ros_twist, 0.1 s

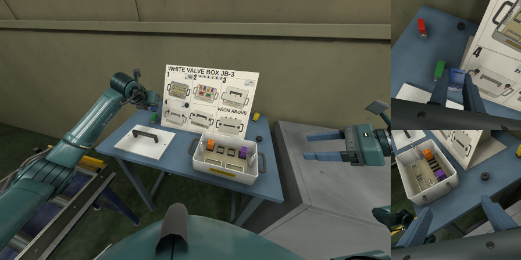R 332 -387 144, 54 54 -64, 71 -70 1, 79. L 657 117 133, 67 -17 -72, -26 -97 -1, 21. Base. Head -7 41. Camera 113 -10 441, 75 -9 -66, -12 -99 0

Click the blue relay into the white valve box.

right_twist: {linear: {x: 0.000, y: 0.000, z: 0.000}, angular: {x: 0.00, y: 0.00, z: 0.00}}
right_gripper: {position: 0.079}
left_twist: {linear: {x: -0.144, y: -0.188, z: 0.000}, angular: {x: -0.04, y: -0.01, z: -0.09}}
left_gripper: {position: 0.011}
cmd_vel: {linear: {x: 0.000, y: 0.000}, angular: {z: 0.00}}
head: {pan: 0.00, tilt: 0.00}
